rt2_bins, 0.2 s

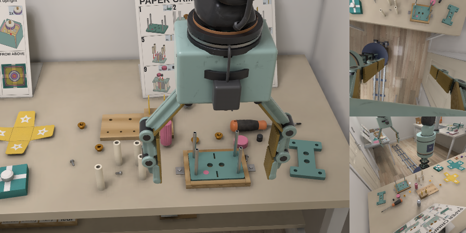R 187 -592 342, 1 0 -100, 0 -100 0, 160. Base. Camera -322 -510 869, 77 -3 -63, -5 -100 0

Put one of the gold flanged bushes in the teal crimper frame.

0 162 132 142 128 123 126 81 128 128 128
